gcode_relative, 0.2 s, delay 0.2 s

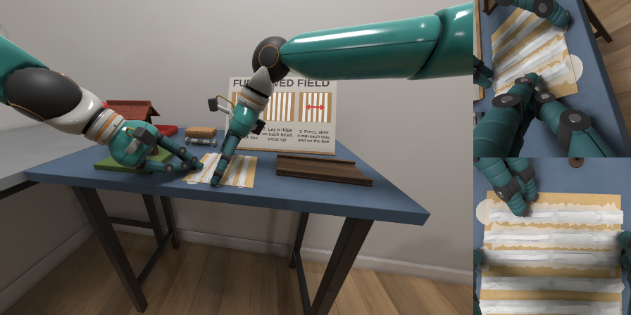R 544 -6 816, 11 41 -90, 98 -20 3, 126, tips 0 -81 142, 12 74 146, -12 80 144. L 514 76 812, 25 -68 -69, -64 42 -64, 0, tips 0 -22 140, 12 -22 158, -12 -17 156. Base. Head -5 25. Camera 193 -9 989, 90 -8 -42, -9 -100 0

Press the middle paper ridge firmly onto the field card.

T1 G91 G1 X-0.2 Y-3.1 Z0.1 A0.0 B0.0 C0.0 S125.0
T2 M100 (thumb) 0.0 -2.4 -3.0
T2 M100 (index) 0.0 -1.5 0.2
T2 M100 (middle) 0.0 -1.6 1.0
